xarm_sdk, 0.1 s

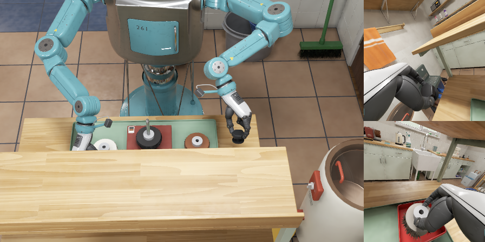R 725 -151 123, 26 37 -89, 81 -59 -1, 18, tips 15 24 124, 15 69 125, 6 45 63. L 628 328 258, 40 7 -91, -53 -79 -29, 19, tips 15 -24 124, 15 -71 125, 6 -45 63. Base. Camera 1506 192 1572, -57 -3 -82, -7 100 1
right.set_servo_cartesian([724.9, -151.3, 122.5, -179.6, -26.9, 53.6])
right.set_gripper_position(164)
right.move_thumb(15.3, 23.6, 123.9)
right.move_index(14.7, 69.4, 124.8)
right.move_middle(6.4, 44.7, 62.7)
left.set_servo_cartesian([627.8, 328.2, 257.5, -162.4, -16.3, -39.0])
left.set_gripper_position(171)
left.move_thumb(14.5, -23.7, 123.9)
left.move_index(14.5, -70.7, 125.1)
left.move_middle(6.4, -45.2, 62.6)
base.move(0.0, 0.0, 0.0)

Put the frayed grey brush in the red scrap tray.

right.set_servo_cartesian([744.2, -169.0, 105.5, -180.3, -26.9, 51.4])
right.set_gripper_position(31)
right.move_thumb(17.3, 44.1, 118.0)
right.move_index(17.9, 48.8, 118.8)
right.move_middle(6.5, 44.8, 62.7)
left.set_servo_cartesian([627.7, 328.2, 257.6, -162.4, -16.3, -39.0])
left.set_gripper_position(36)
left.move_thumb(16.2, -44.6, 118.0)
left.move_index(17.6, -49.9, 119.0)
left.move_middle(6.5, -45.2, 62.5)
base.move(-0.1, 0.0, 0.0)
